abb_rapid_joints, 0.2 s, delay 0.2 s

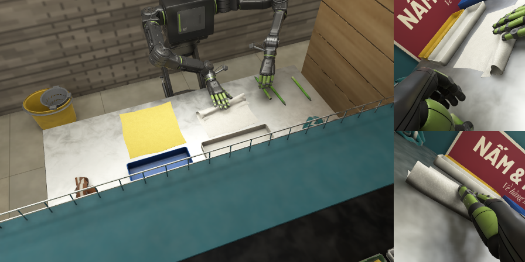R joints 87 10 -121 102 -166 80 -57, 533 20 834, 45 6 -89, 89 -3 45, 29, tips 57 104 74, 27 142 99, 4 154 102, -18 145 97, -40 123 85. L joints 106 61 -118 102 -91 29 -172, 546 244 925, 14 -9 -99, -82 55 -17, 33, tips 15 -23 124, 21 -71 126, 4 -71 125, -13 -72 121, -28 -73 109. Torso joints 380. Base. Camera 1711 -509 2164, -61 20 -77, 33 94 -2
T_ROB_R: MoveAbsJ [87.2,9.8,-121.4,101.5,-165.8,79.8,-56.7], vmax, fine, tool0;
T_ROB_R: g_MoveTo 29.1;
T_ROB_R: Set_thumb [56.6,103.6,74.5];
T_ROB_R: Set_index [26.6,141.8,99.2];
T_ROB_R: Set_middle [4.3,153.5,101.9];
T_ROB_R: Set_ring [-17.7,144.9,97.3];
T_ROB_R: Set_little [-40.0,123.1,84.7];
T_ROB_L: MoveAbsJ [106.0,61.2,-117.9,101.6,-91.3,28.6,-172.1], vmax, fine, tool0;
T_ROB_L: g_MoveTo 33.2;
T_ROB_L: Set_thumb [14.7,-22.8,124.2];
T_ROB_L: Set_index [21.0,-70.9,125.9];
T_ROB_L: Set_middle [4.0,-71.0,125.5];
T_ROB_L: Set_ring [-12.6,-71.6,121.4];
T_ROB_L: Set_little [-27.7,-73.5,109.2];
Set_torso [379.7];
Set_base [0.0,0.0,0.0];

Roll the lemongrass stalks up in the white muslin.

T_ROB_R: MoveAbsJ [87.5,10.0,-121.2,99.9,-164.5,77.4,-57.8], vmax, fine, tool0;
T_ROB_R: g_MoveTo 28.5;
T_ROB_R: Set_thumb [55.6,103.6,74.5];
T_ROB_R: Set_index [26.5,142.3,95.9];
T_ROB_R: Set_middle [3.9,153.1,102.1];
T_ROB_R: Set_ring [-17.6,144.9,97.5];
T_ROB_R: Set_little [-39.9,122.1,85.1];
T_ROB_L: MoveAbsJ [106.1,61.2,-117.9,101.7,-91.4,28.7,-172.0], vmax, fine, tool0;
T_ROB_L: g_MoveTo 33.3;
T_ROB_L: Set_thumb [14.7,-22.9,124.2];
T_ROB_L: Set_index [21.2,-71.3,125.3];
T_ROB_L: Set_middle [4.0,-70.8,124.9];
T_ROB_L: Set_ring [-12.5,-71.7,121.3];
T_ROB_L: Set_little [-27.6,-73.1,109.1];
